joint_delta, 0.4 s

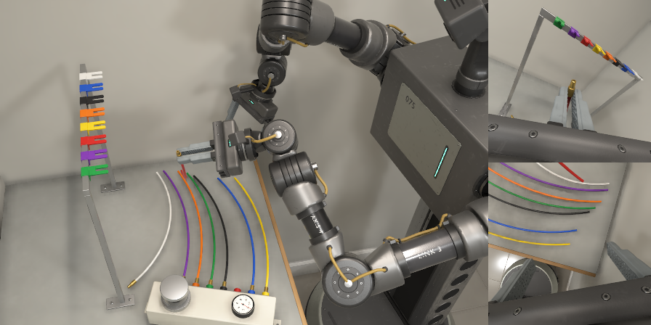R joints 128 -9 132 144 55 -20 -51, 421 -344 189, 39 3 -92, 31 -95 10, 110. L joints 68 -4 -58 98 -7 -79 79, 647 -129 399, 91 -34 -22, -26 -91 33, 9. Torso joints 782. Camera 829 642 1251, -26 -62 -74, -93 38 1

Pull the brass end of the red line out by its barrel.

R499500500500500500500500 L602503458351486715448492
